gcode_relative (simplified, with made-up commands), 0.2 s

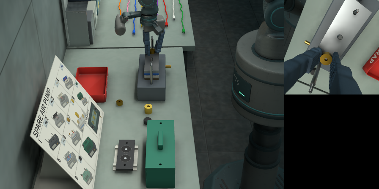R 473 -209 131, 0 -1 -100, 100 -8 0, 23. Camera 965 1348 1146, -22 -77 -60, -95 30 -2

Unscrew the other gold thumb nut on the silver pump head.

G91 G1 X-1.5 Y4.4 Z0.1 A-0.2 B0.1 C25.2 S0.0
